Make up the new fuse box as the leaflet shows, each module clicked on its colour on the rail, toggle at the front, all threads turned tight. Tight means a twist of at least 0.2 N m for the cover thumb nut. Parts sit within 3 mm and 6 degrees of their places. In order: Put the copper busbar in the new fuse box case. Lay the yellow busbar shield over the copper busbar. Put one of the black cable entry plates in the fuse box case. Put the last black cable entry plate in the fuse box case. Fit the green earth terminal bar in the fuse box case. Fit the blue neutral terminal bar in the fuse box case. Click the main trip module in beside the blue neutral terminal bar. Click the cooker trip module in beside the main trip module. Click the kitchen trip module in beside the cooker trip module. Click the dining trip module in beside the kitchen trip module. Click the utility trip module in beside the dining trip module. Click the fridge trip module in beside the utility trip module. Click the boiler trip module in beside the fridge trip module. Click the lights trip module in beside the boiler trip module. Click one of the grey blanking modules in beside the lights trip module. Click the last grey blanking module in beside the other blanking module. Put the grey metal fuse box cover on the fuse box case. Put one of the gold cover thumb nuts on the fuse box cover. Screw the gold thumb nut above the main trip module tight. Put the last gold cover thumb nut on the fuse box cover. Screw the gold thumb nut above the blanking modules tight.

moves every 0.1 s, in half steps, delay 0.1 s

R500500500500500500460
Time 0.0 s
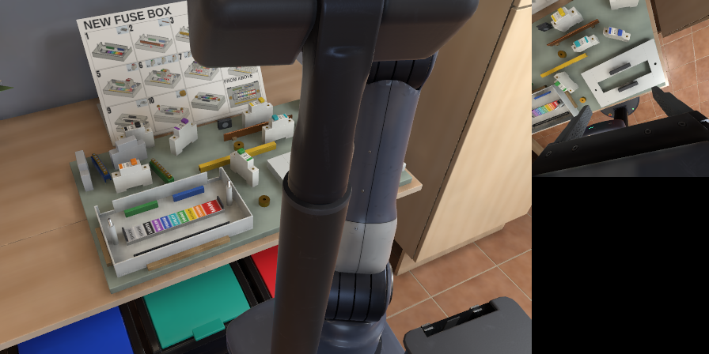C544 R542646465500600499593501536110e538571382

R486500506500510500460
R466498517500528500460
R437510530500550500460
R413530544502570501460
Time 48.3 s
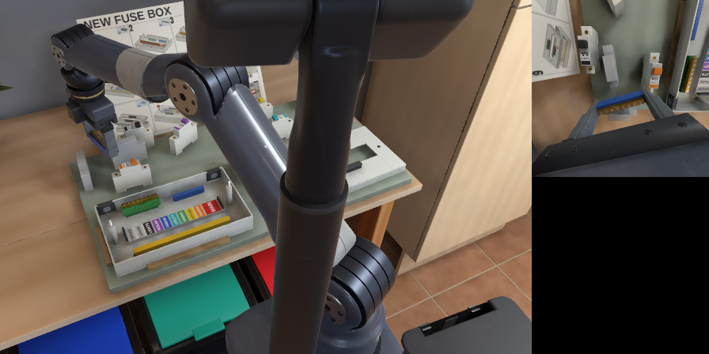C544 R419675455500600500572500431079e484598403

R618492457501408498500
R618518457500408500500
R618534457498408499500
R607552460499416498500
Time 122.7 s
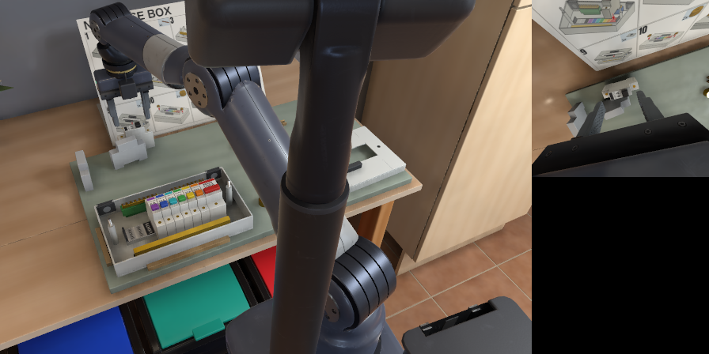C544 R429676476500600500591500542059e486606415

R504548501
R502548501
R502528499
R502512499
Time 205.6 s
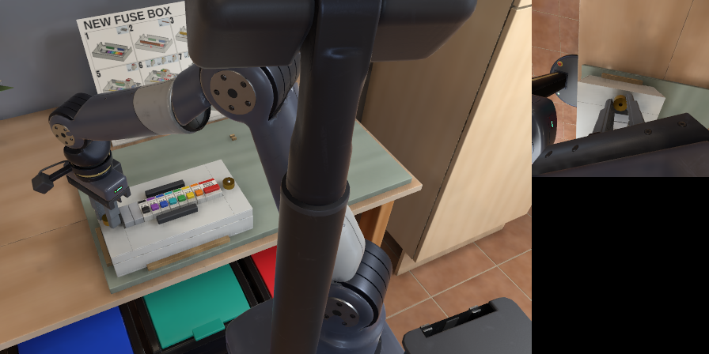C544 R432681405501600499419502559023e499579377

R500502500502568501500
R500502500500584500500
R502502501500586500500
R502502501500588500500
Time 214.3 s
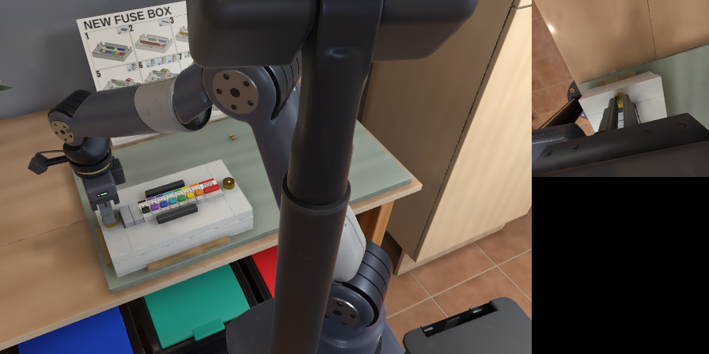C544 R431679406500600499466501594011e499578377

R502508499498618499500
R501508498498620499500
R502508499500618500500
R504508499500620500500
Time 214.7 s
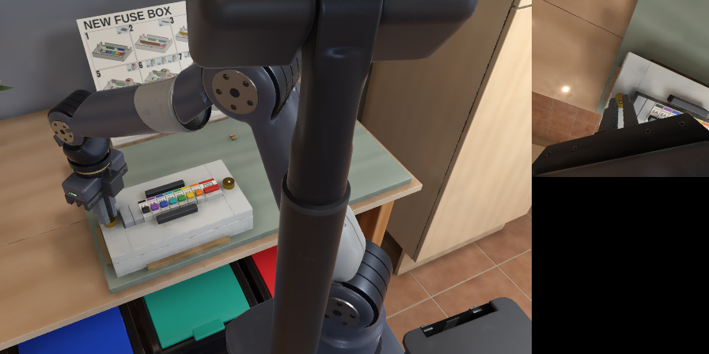C544 R431679406500600499550501587011e499578377

R505510497498620499500
R503510497498620499500
R503508497498620499500
R503508497498618499500
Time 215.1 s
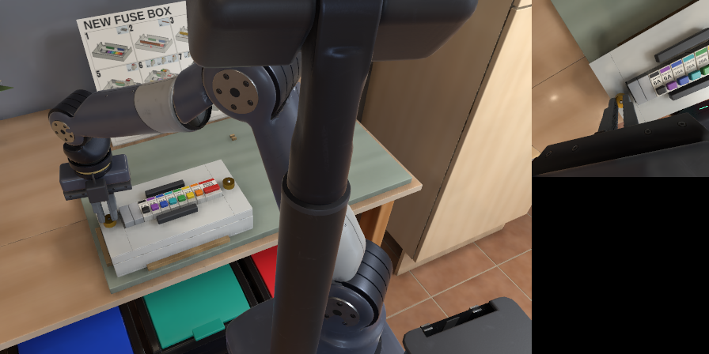C544 R432679406500600499599500516011e499578377

R503508497500618500500
R503510497500618500500
R503510497498620499500
R501510496498620499500
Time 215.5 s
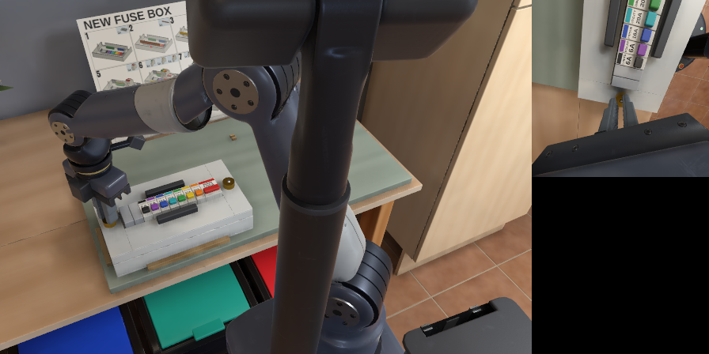C544 R432679406500600500577500436011e499578377

R501510498500618500500
R502510499500610500500
R502510499498570499500
R502510499498526499500
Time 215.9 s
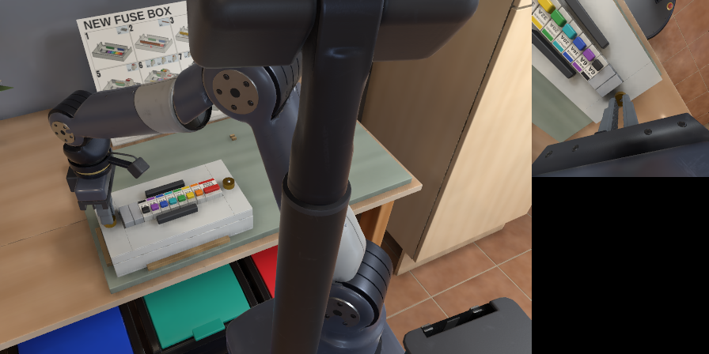C544 R432679406500600499501499400011e499578377

hold
hold
R502502499
R502494499500492500500
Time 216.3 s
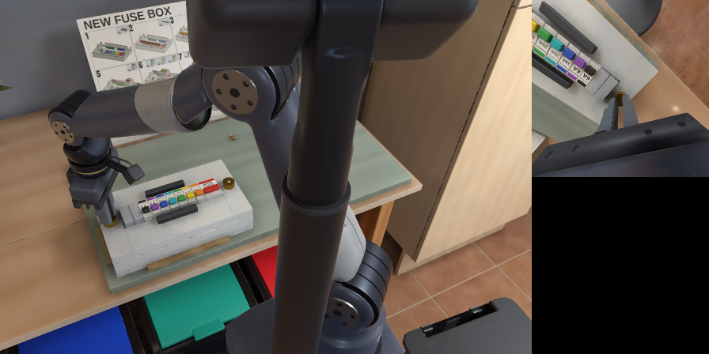C544 R432679406500600499489499401011e499578377

R502494499500452500500
R502496499500408500500
R502498499498388499500
R502498499498384499500
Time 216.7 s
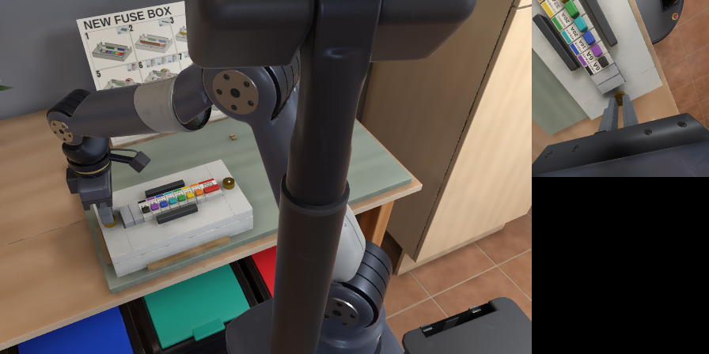C544 R432679405501600499524499403011e499578377

R502498501499384502500
R502498501499384502500
R502498501500384500500
R502500501500384500500
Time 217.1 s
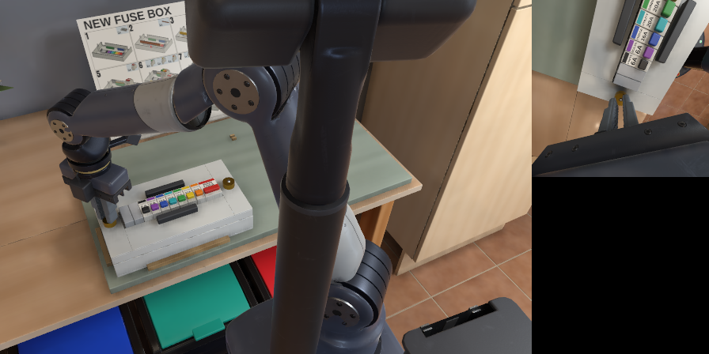C544 R432678405501600499590499456011e499578377

R502500501499384502500
R504498501498382501500
R504498499500384500500
R502500499500384500500
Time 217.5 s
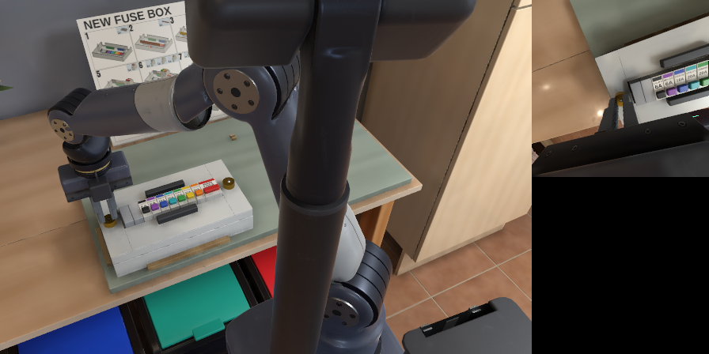C544 R432678405500600499591500542011e499578377

R502500499500386500500
R502498501500384500500
R502498501500384500500
R502498501500382500500
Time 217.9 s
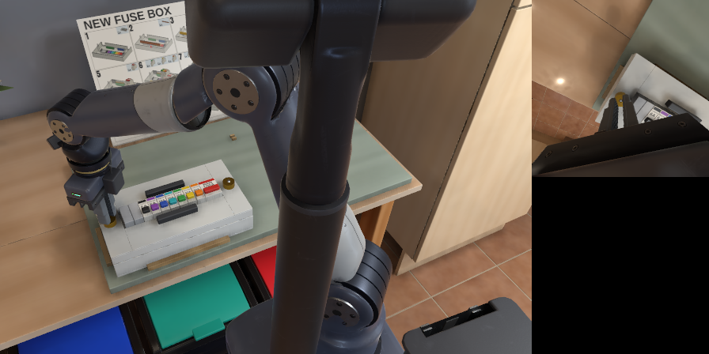C544 R431678405501600499516501599011e499578377

R502500501499384502500
R502500501499384502500
R504498501500386500500
R504498499500384500500
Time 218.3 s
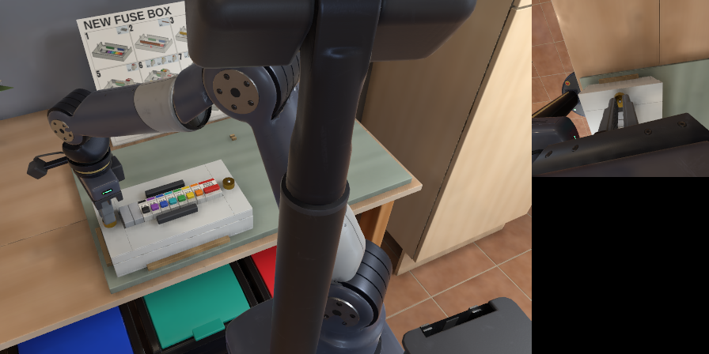C544 R431679405500600499434501575011e499578377

R502498499500384500500
R502498501500384500500
R502500501500384500500
R502500501499384502500
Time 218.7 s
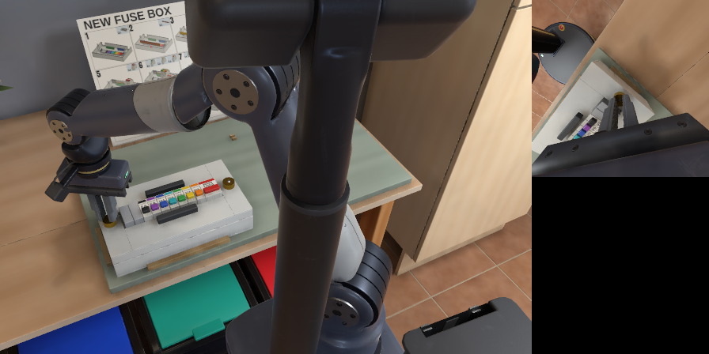C544 R431678405501600499400501509011e499578377

R502498501499384502500
R504500501500392500500
R502506499500434500500
R502512499500484500500
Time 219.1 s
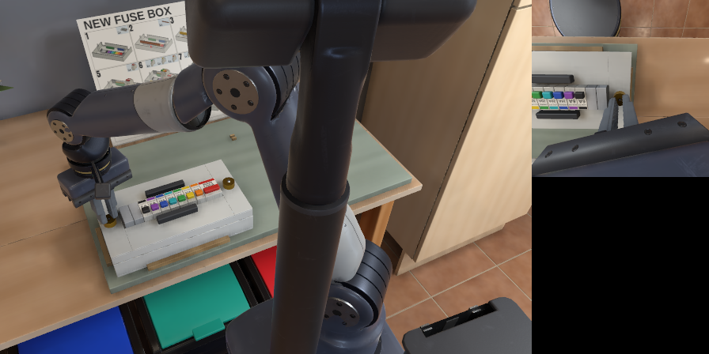C544 R432679406501600499428500431011e499578377

R502508501500544500500
R502508501500592500500
R502508501500616500500
R504508499500618500500
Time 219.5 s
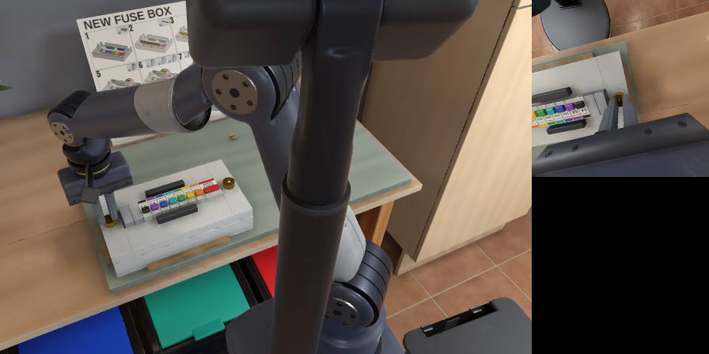C544 R431679405500600499414500450011e499578377

R502508499498620499500
R502508499498620499500
R502508499501618498500
R503508497501620498500
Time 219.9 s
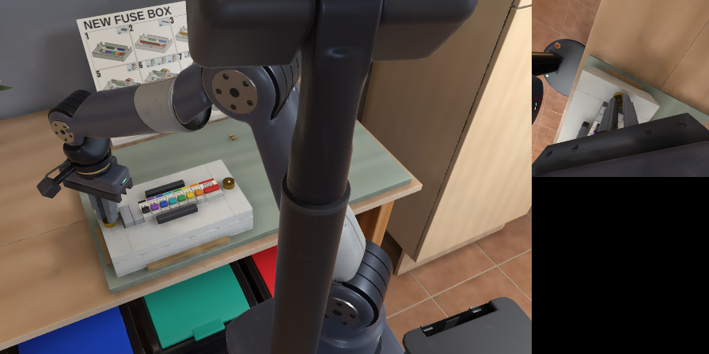C544 R431679406500600499410501545011e499578377

R503508497498618499500
R502508501500618500500
R503508503500620500500
R504508501500618500500
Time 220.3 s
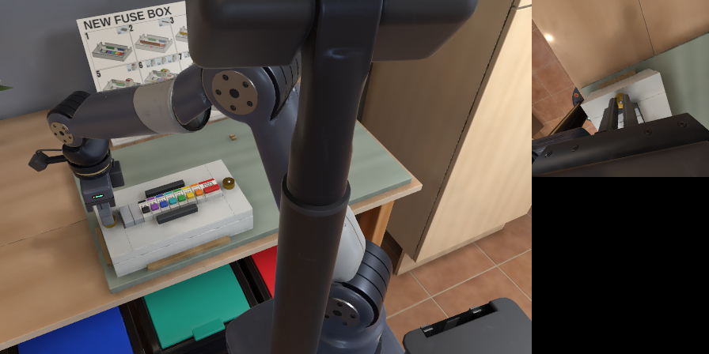C544 R431679405501600499466501594011e499578377

R504508501498618499500
R504508499498618499500
R502508499501618498500
R502508499501618498500
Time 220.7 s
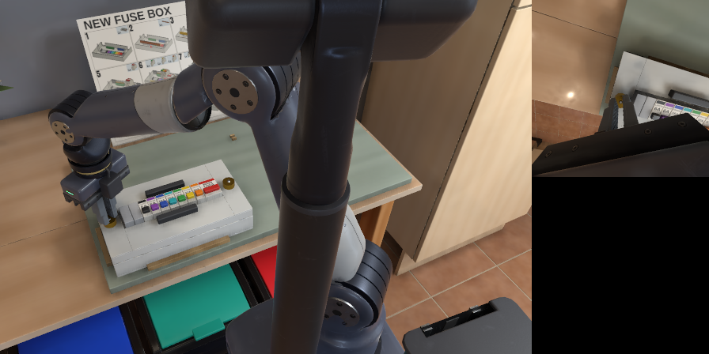C544 R431679406500600499559500581011e499578377

R502508499500620500500
R502510499500620500500
R502508501500618500500
R502508501500620500500
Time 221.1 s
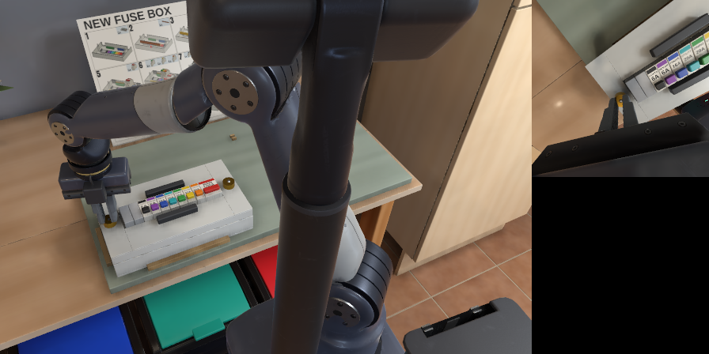C544 R432679405501600499599499517011e499578377

R502508501500620500500
R502508501500618500500
R502508501500620500500
R502508501500620500500
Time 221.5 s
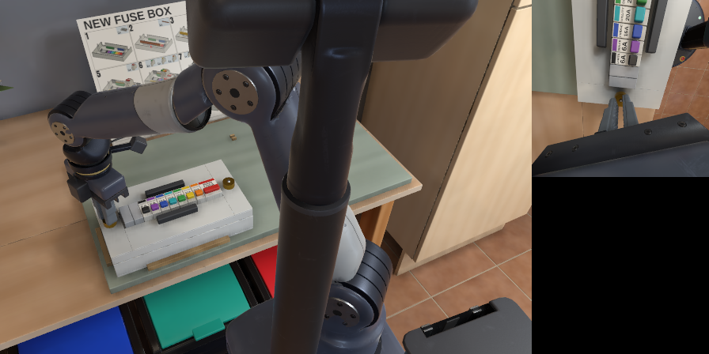C544 R431679405500600499568499427011e499578377

R502508499498618499500
R502508499498610499500
R502508499500570500500
R502508499501526498500
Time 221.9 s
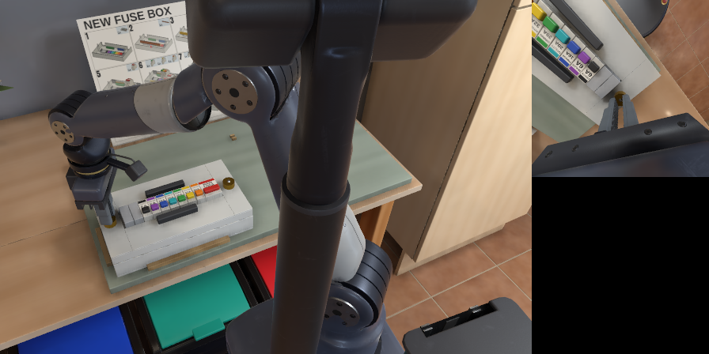C544 R431679406500600499501499400011e499578377

hold
hold
R502502499
R502496499500494500500
R502494499499452502500
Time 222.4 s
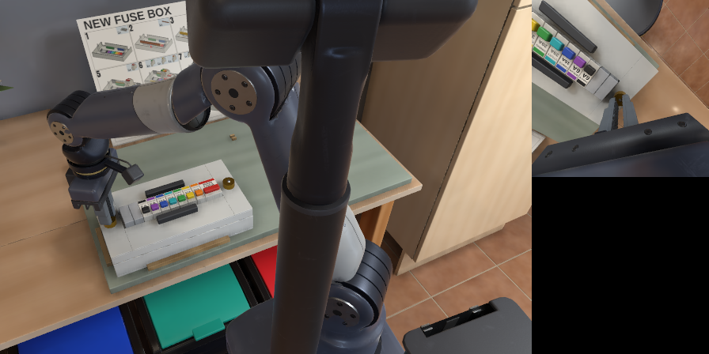C544 R431679406501600499490499401011e499579377

R504494499499408502500
R504498501500390500500
R502498501500386500500
R502498501498384499500
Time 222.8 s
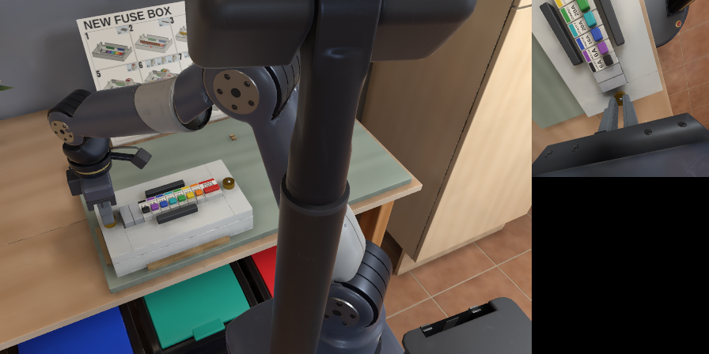C544 R432679405501600499545499411011e499578377

R502498501498382499500
R502500501499384502500
R502500499499384502500
R504498499500386500500
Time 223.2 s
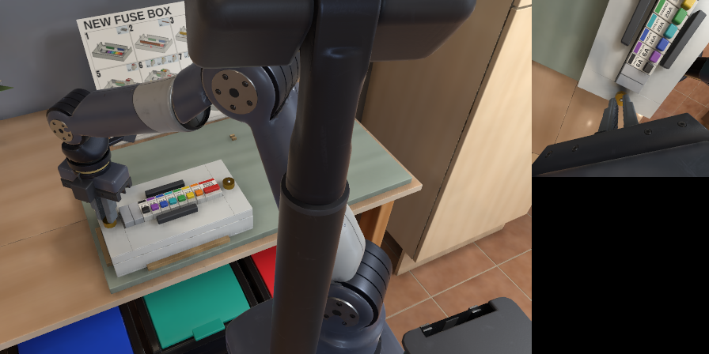C544 R431679405501600499595499467011e499578377

R502498501500384500500
R502498501500384500500
R502500501500386500500
R502500499499384502500
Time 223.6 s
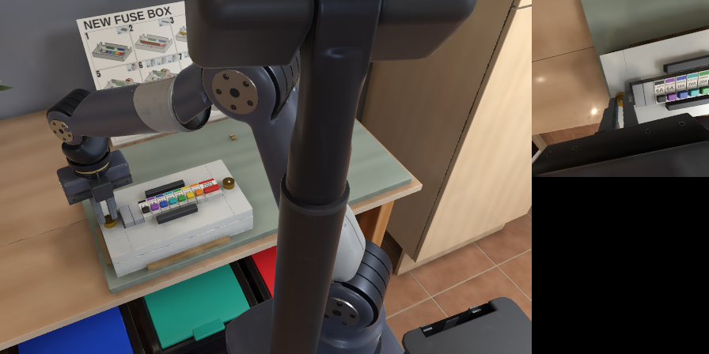C544 R431679405501600499580500560011e499578377

R502500499499384502500
R504498501500384500500
R504498501500382500500
R502498501500384500500
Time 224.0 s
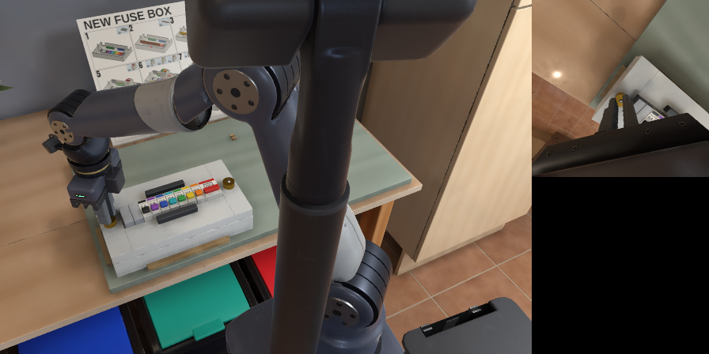C544 R431679405500600499516501599011e499578377

R502498501500384500500
R502500499500384500500
R502500499500384500500
R502498501500386500500
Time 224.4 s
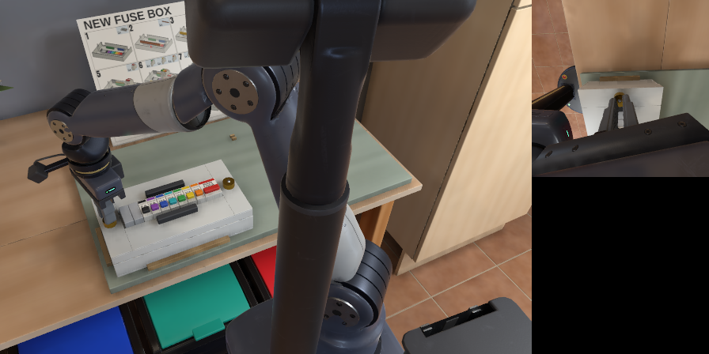C544 R431679405501600499426501567011e499578377

R502498501499386502500
R504500501499384502500
R504498501500386500500
R502498501500384500500
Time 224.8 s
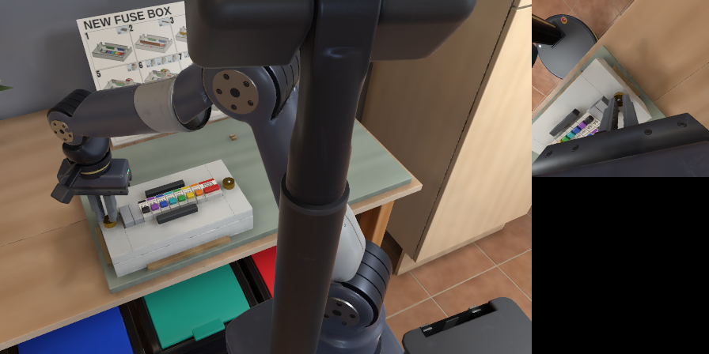C544 R432679405500600499401500487011e499578377

R502500499500392500500
R502506499500432500500
R502512501500482500500
R502510501500546500500
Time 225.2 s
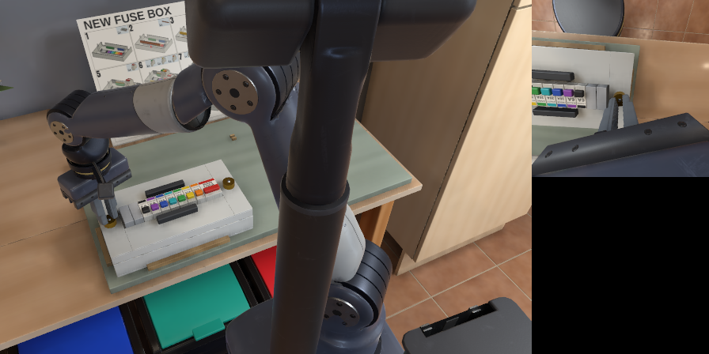C544 R431679405501600499434500424011e499578377

R502508501500594500500
R502510501500614500500
R502510501500618500500
R504508501500620500500
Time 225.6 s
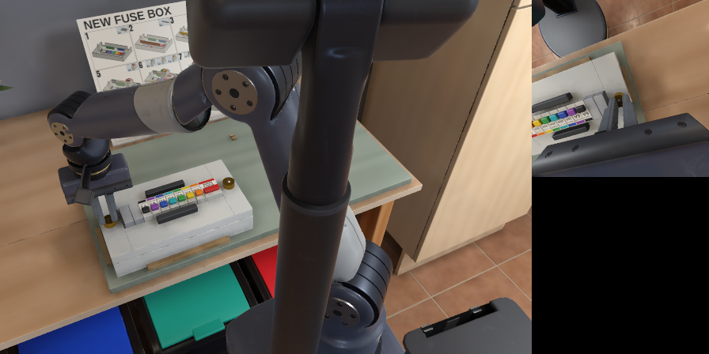C544 R431679405500600499405500469011e499578377

R504508499498620499500
R502508499498618499500
R502510499501618498500
R502510499501618498500
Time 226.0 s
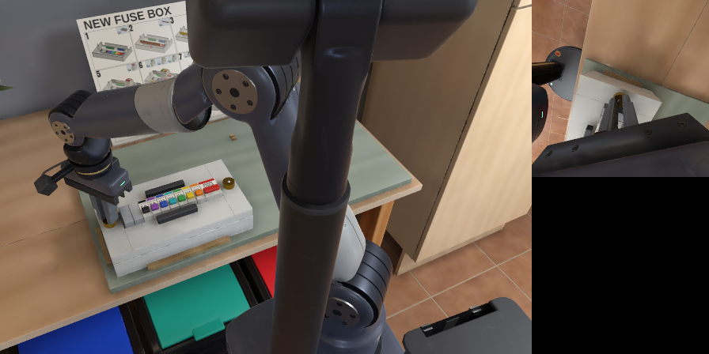C544 R432679406500600499410501545011e499578377

R502510499498620499500
R502510499500618500500
R502510499500618500500
R502510499498618499500
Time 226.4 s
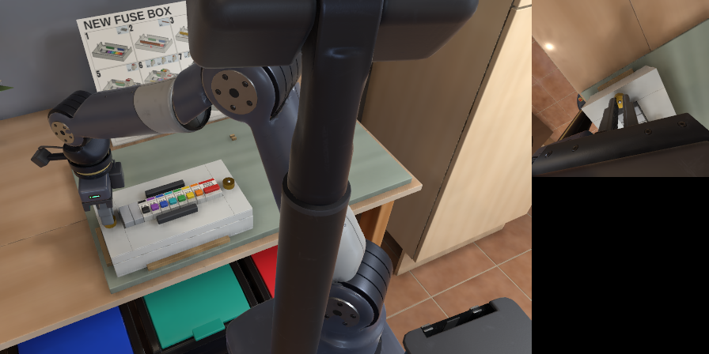C544 R431680406501600499487501599011e499578377

R502510499498618499500
R502510499500618500500
R505510497500620500500
R503510497498620499500
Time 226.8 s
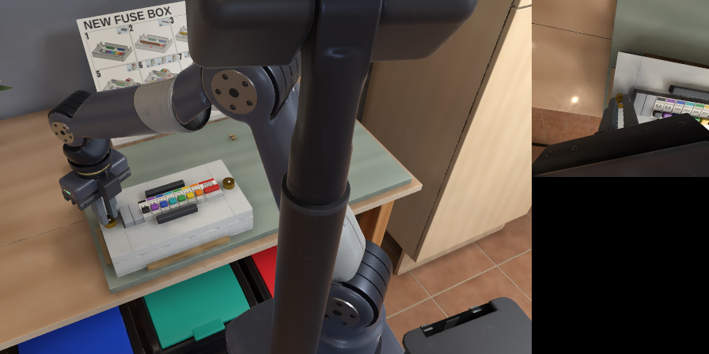C544 R431680406500600500568500574011e499578377

R501510498498618499500
R501510498500618500500
R502510499500616500500
R502510499498618499500
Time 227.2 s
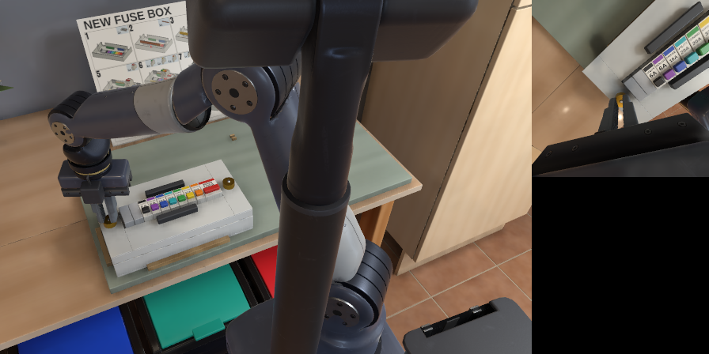C544 R431680406500600500600500495011e499578377

R502510499498620499500
R502510499500618500500
R502510499501620498500
R503510497498618499500
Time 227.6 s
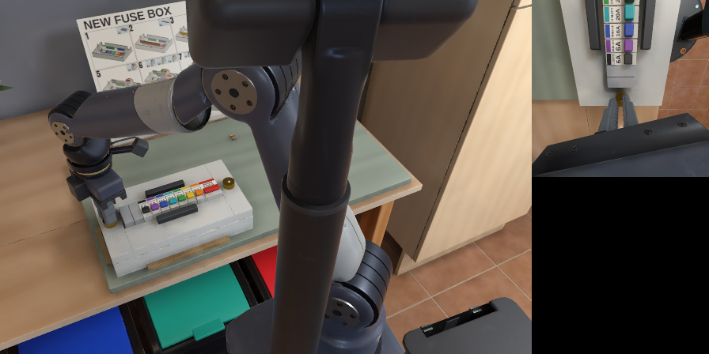C544 R431680406500600499568499427011e499578377

R503510497500612500500
R504510499500570500500
R502510499498526499500
hold
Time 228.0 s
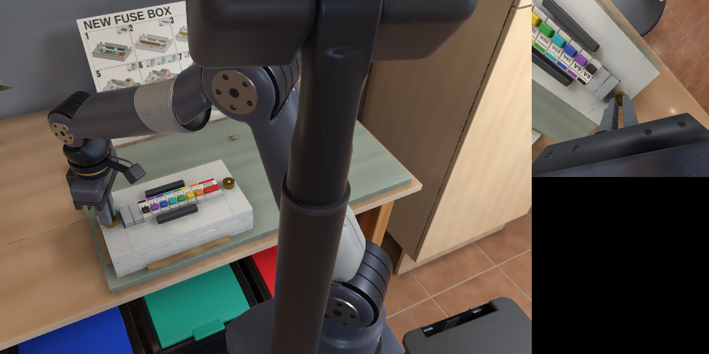C544 R431680406500600500495500400011e499578377

hold
R502502499
R502496499500494500500
R502494499500454500500
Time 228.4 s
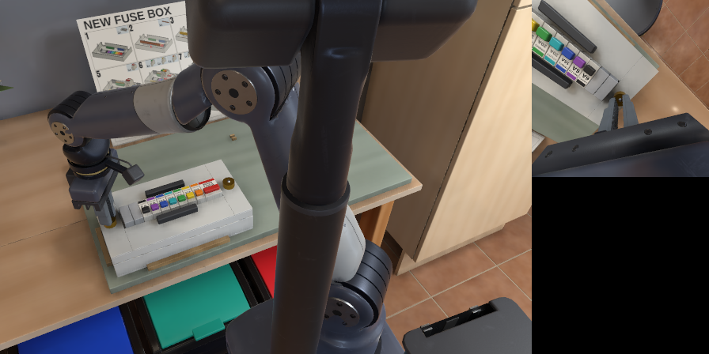C544 R431680405501600499491499400011e499578377

R502494499500410500500
R502498501500388500500
R504498501498384501500
R504498501498386501500
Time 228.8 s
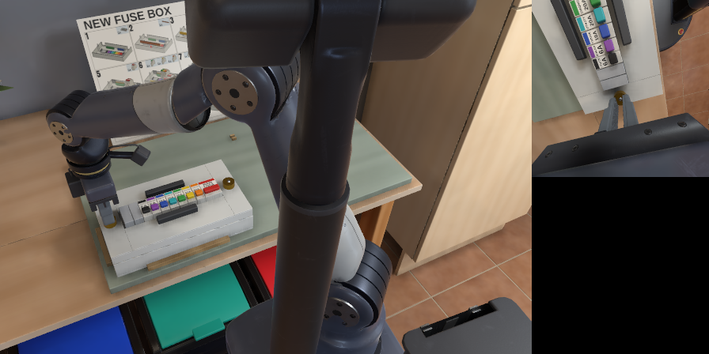C544 R431679405501600499555499416011e499578377

R502498501500386500500
R502500501500386500500
R502500499499386502500
R502500499499384502500
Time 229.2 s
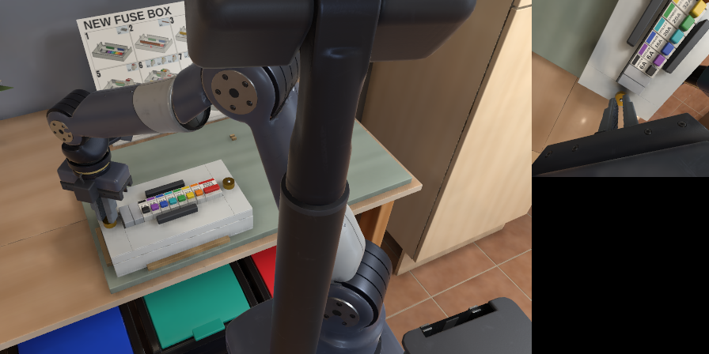C544 R431679405501600499597499476011e499578377

R502498501500384500500
R502498501500386500500
R504500501500386500500
R504500501500384500500
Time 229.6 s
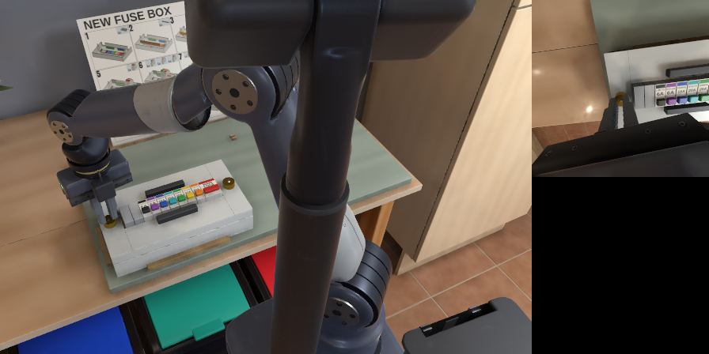C544 R431679405501600499574500568011e499578377

R502498501500386500500
R502498499499386502500
R502498499499384502500
R502498501500386500500
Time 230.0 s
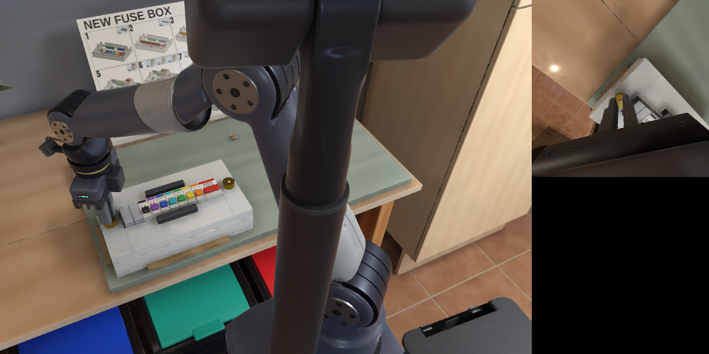C544 R432679405500600499496501600011e499578377

R502500501500384500500
R502500499500386500500
R504498501500386500500
R502498501500384500500
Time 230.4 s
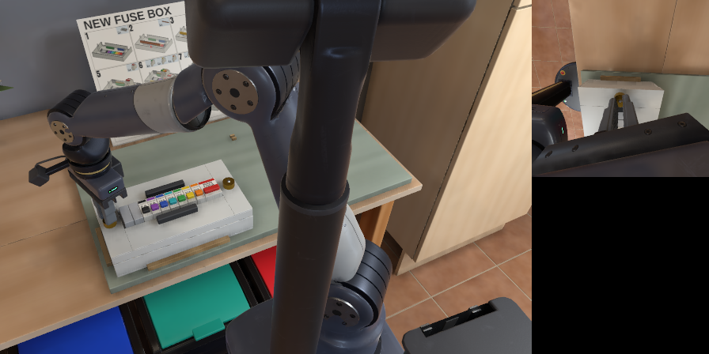C544 R431679405501600499421501561011e499578377

R502500501500386500500
R502500499499384502500
R502498499499386502500
R504498501500386500500
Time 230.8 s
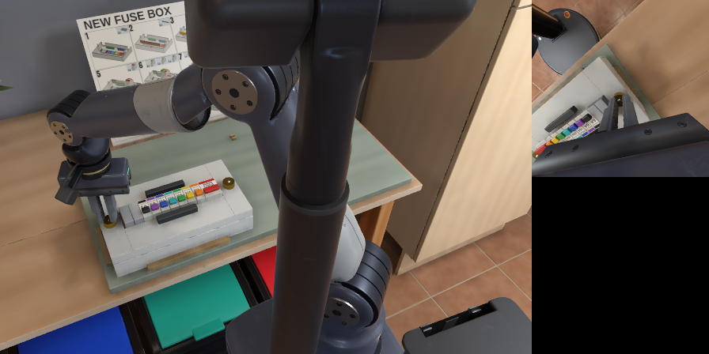C544 R431679405501600499402500479011e499578377

R502500501500394500500
R502506501500434500500
R502512501500484500500
R502510501500542500500
